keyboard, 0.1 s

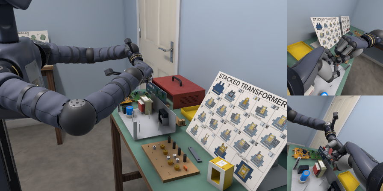R -24 360 1086, 4 77 64, 26 -63 73, 0, tips 15 38 124, 17 52 125, 6 44 69, -10 40 61, -21 40 55. L -22 374 1090, -28 64 -72, -93 0 36, 7, tips 18 -31 107, 18 -60 107, 6 -45 65, -10 -42 57, -22 -41 52. Base. Camera 1397, -1 37 93, 100 2 0

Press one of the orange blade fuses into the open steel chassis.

L> x7
